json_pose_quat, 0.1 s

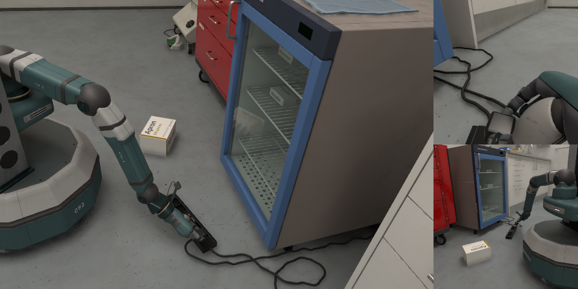R 136 -694 83, 53 -41 -74, -63 -78 -2, 12, tips 15 33 124, 16 75 125, 6 45 63. Camera -607 -1025 1103, 74 30 -61, 43 -90 9
{"arm": {"position": [0.136, -0.694, 0.083], "rotation": [0.111, 0.880, -0.313, 0.340], "gripper": 0.012, "thumb": [0.015, 0.033, 0.124], "index": [0.016, 0.075, 0.125], "middle": [0.006, 0.045, 0.063]}}

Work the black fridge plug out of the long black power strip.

{"arm": {"position": [0.098, -0.710, 0.079], "rotation": [0.120, 0.872, -0.336, 0.336], "gripper": 0.000, "thumb": [0.021, 0.073, 0.102], "index": [0.023, 0.026, 0.100], "middle": [0.006, 0.045, 0.062]}}
